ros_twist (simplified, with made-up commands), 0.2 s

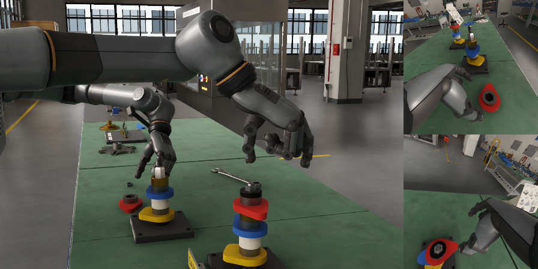R 600 -452 239, 13 22 -97, 77 -64 -4, 48, tips 17 2 123, 27 90 125, 6 43 75, -13 40 67. L 479 51 68, -44 -9 -89, -33 94 7, 53, tips 17 1 124, 28 -93 126, 6 -44 75, -13 -41 66. Base. Camera 274 -1059 415, 30 93 -20, 95 -31 0

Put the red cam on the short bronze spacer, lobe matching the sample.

right_twist: {linear: {x: 0.000, y: 0.000, z: 0.000}, angular: {x: 0.00, y: 0.00, z: 0.00}}
right_gripper: {position: 0.048}
right_thumb: {thumb_x: 0.000, thumb_y: 0.000, thumb_z: 0.000}
right_index: {index_x: 0.000, index_y: 0.000, index_z: 0.000}
right_middle: {middle_x: 0.000, middle_y: 0.000, middle_z: 0.000}
right_ring: {ring_x: 0.000, ring_y: 0.000, ring_z: 0.000}
left_twist: {linear: {x: -0.041, y: -0.008, z: -0.029}, angular: {x: 0.00, y: 0.00, z: 0.00}}
left_gripper: {position: 0.042}
left_thumb: {thumb_x: 0.000, thumb_y: -0.043, thumb_z: 0.000}
left_index: {index_x: -0.003, index_y: 0.041, index_z: -0.005}
left_middle: {middle_x: 0.000, middle_y: 0.000, middle_z: 0.000}
left_ring: {ring_x: 0.000, ring_y: 0.000, ring_z: 0.000}
cmd_vel: {linear: {x: 0.000, y: 0.000}, angular: {z: 0.00}}
